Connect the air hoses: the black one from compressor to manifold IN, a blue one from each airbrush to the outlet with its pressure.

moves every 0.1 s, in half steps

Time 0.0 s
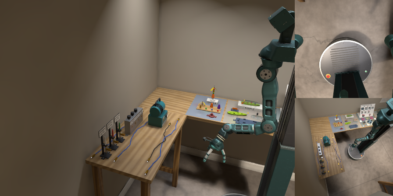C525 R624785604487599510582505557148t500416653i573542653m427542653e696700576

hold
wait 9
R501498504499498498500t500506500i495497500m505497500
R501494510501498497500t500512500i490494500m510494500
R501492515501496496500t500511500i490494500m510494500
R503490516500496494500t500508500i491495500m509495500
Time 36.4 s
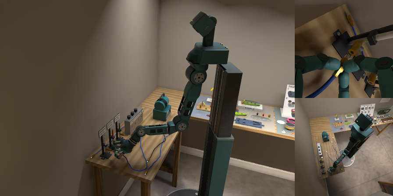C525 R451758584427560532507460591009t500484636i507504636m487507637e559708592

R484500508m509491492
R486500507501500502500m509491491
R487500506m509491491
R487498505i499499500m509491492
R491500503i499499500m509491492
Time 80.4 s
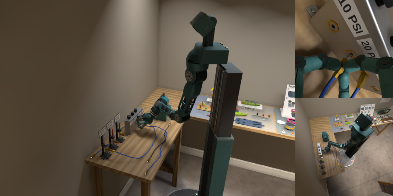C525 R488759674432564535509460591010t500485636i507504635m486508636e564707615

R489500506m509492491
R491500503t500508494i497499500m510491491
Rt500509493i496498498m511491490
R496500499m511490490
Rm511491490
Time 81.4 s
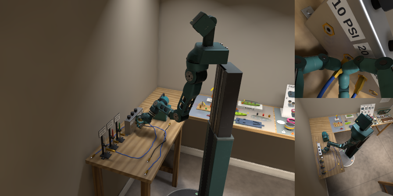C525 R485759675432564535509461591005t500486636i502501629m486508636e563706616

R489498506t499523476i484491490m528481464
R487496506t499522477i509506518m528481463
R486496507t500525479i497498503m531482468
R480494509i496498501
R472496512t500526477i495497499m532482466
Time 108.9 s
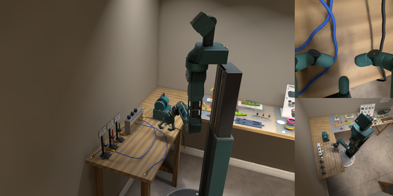C525 R543760661483593532591503540040t500472636i525514637m476514636e579709585

R501500502 B500500459
B500500451
B500500444
B500500436
B500500431
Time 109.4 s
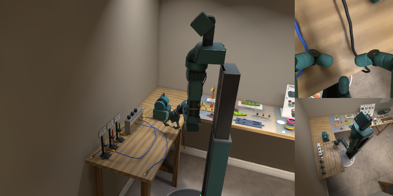C525 R556760670489593534597503522040t500472636i525514637m476514636e577709588

B500500426
B500500423
B500500420
R502500499 B500500418
B500500418
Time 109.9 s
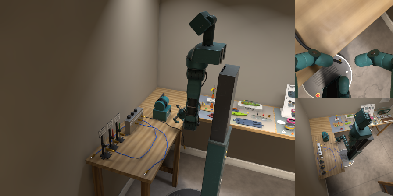C525 R579760679499593536600503493040t500472636i525514637m476514636e576709594

B500500418
B500500420
B500500422
B500500427
B500500432
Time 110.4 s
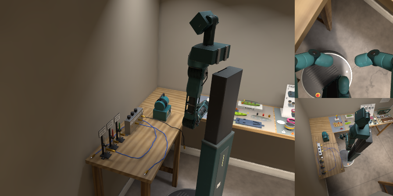C525 R604760680510593535593503465040t500472636i525514637m476514636e577709601

B500500438
B500500444
B500500451
R498500501 B500500460
B500500469
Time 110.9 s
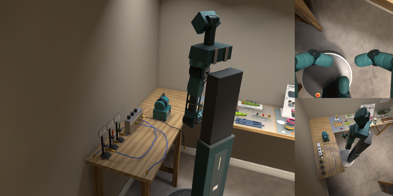C525 R621760677516593532585503447040t500472636i525514637m476514636e578709605

B500500479
B500500488
B502500495
B513500499
B528500498
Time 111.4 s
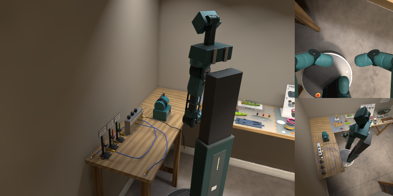C525 R624760677518593532582504443040t500472636i525514637m476514636e577709607

B543500497
R493502511 B550500496
B551500496
B545500496
B533500497
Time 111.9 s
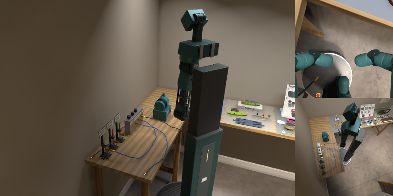C525 R611760700519593530581503442040t500472636i525514637m476514636e565709628

B516500498
hold
hold
hold
hold
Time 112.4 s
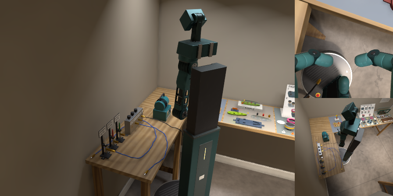C525 R611760701518593531581504442040t500472636i525514637m476514636e563709632

hold
hold
hold
R501500497
hold
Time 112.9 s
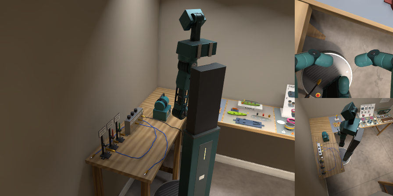C525 R610760702518593531581503442040t500472636i525514637m476514636e563709632

hold
R498506494498504505500
R499516484495508510500
R499530466492514520500
R498544450486520528500
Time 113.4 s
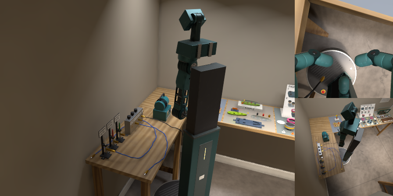C525 R610764698513596527577508437040t500472636i525514637m476514636e563709633

R497556436483526536500
R495566430480530541500
R492572429481530543500
R490574429480530541500
R486576435481528536500
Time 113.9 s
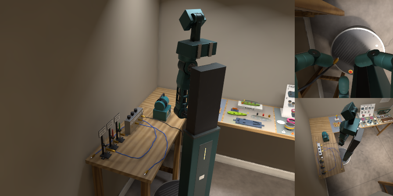C525 R607782679481598511552520417040t500472636i525514637m476514636e567710638

R482580443482526534500
R479582457486520528500
R473578471489514518500
R471568485493508511500
R475558496
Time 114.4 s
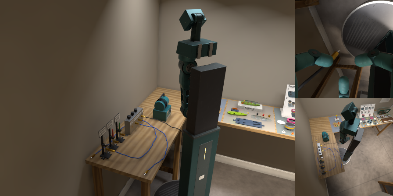C525 R601802669461592506533520408040t500472636i525514637m476514636e579710640

R479542501
R484528501
R492514501
R496504501
hold
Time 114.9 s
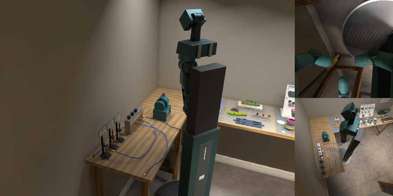C525 R597809669461592505533520408040t500472636i525514637m476514636e583709641

hold
R496502499501500496500t500501500i498499500m501499500
R489506499499500492500t500502499i497498498m503498499
R480510498499500484500t500510495i486492492m513492492
R474512498497500480500t500501500i499499500m501499500
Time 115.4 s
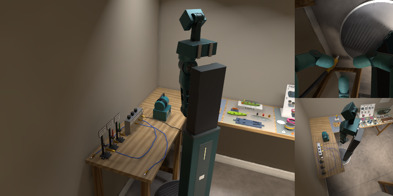C525 R595810669467594505534517408030t500476635i520511634m480511634e577710640

R468512498497500480500t500508497i489494495m510494495
R466512499499500484500t500498503i505503504m496503504
R466512501499500490500
R467510503
R472506503499500498500
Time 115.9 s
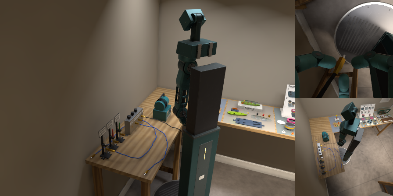C525 R587813669479598503536511407030t500476636i520512636m480512636e564710636

R478504503
R488502502
hold
hold
R500500500
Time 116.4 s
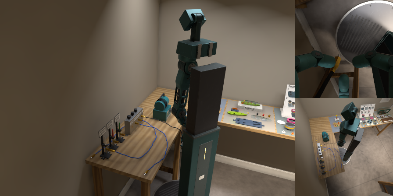C525 R584814669479598503536510407032t500476637i521512636m479512636e562709635

hold
hold
hold
hold
hold
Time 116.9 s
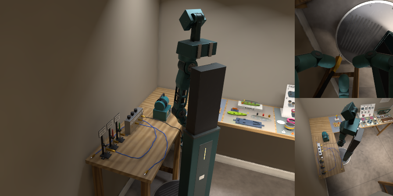C525 R584814669479598503536511407032t500476637i521512636m479512636e562709635

hold
hold
hold
hold
hold
